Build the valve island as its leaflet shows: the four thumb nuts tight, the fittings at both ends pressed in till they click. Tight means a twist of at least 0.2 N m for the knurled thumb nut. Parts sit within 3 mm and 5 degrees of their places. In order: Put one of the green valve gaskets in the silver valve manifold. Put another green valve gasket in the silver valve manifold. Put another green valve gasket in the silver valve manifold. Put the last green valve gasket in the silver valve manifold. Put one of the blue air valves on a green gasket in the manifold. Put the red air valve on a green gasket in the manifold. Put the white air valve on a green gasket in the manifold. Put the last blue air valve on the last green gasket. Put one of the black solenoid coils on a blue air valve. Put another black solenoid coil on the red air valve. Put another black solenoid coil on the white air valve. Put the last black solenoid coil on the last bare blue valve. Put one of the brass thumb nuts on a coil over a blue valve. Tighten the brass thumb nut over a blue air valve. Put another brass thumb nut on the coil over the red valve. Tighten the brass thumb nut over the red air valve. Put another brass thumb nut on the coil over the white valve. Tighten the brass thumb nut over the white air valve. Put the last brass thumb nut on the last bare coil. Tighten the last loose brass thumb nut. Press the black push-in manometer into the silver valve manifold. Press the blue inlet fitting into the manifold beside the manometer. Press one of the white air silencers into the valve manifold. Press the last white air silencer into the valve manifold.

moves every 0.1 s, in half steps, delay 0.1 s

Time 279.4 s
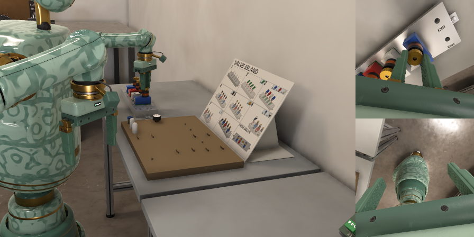C520 R454590431499600500445500416110e405551381 L465612650501600500440500420024e392563656

Re500498500 L498500499500606500500e503516499
L498500499500608500500
L498500499500608500500
L498500499500608500500e504516498
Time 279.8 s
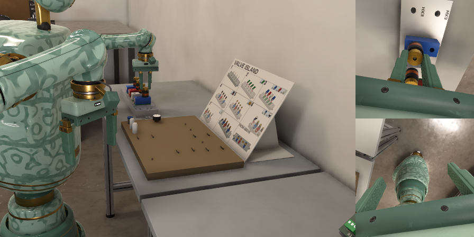C520 R454590431499600500445500416110e405551381 L465612650501600499400501499024e393566656

L498500499501606498500
L498500499501604498500e499518497
L498500499500592500500
L498500499500574500500
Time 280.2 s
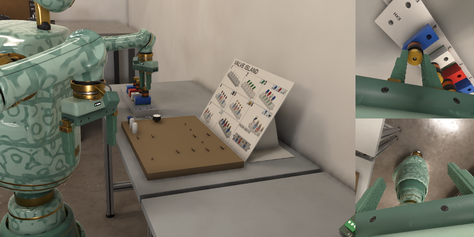C520 R454590431499600500445500416110e405551381 L465612650501600500429501571024e393569656

L498500499500552500500e501510498
L498500499500534500500
L498500499500518500500
hold
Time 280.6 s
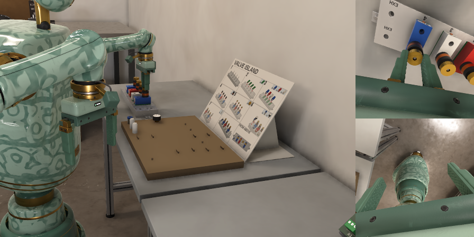C520 R454590431499600500445500416110e405551381 L465612650501600500458501591024e393571655

hold
L498500499500516500500
L498500499500528500500
L498500499500520500500
